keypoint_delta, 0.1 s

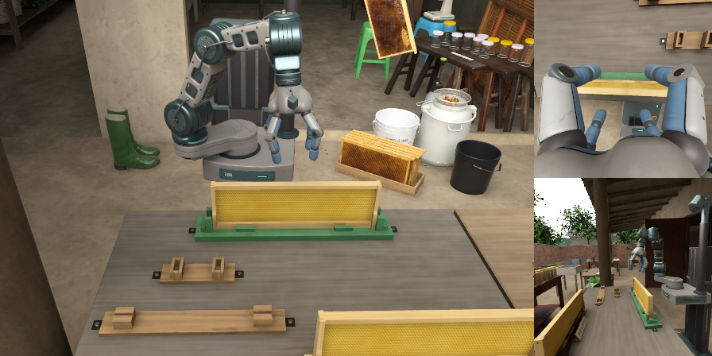R 74 560 988, 10 97 -23, -72 24 66, 100, tips 0 -59 157, 59 0 158, 0 60 157, -59 0 157. Base. Camera 833, 1 54 84, 100 -2 0

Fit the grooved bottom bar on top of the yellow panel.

done
